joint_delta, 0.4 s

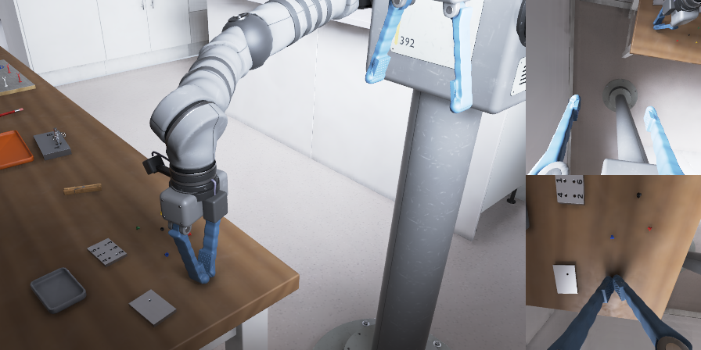R joints 78 -3 -80 44 -140 107 82, 650 24 15, 0 0 -100, -94 -34 0, 0. L joints 114 46 -85 122 -107 124 -144, 380 168 293, 0 0 -100, 0 -100 0, 124. Camera 931 535 519, -53 -68 -50, -79 62 0

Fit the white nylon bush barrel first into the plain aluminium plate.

R497493499492499497502500 L500500500500500500499500
